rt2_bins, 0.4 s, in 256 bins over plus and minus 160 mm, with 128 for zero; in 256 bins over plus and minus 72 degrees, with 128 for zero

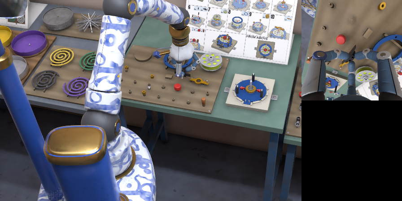R 491 -220 54, 1 0 -100, 97 -24 1, 18, tips 0 -17 132, 14 8 131, -15 9 132. Base. Camera -878 -301 1317, 69 11 -71, 5 -99 -10

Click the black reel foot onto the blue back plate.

0 91 60 128 128 128 129 250 128 128 128 128 128 128 128 128 128 128 128 128
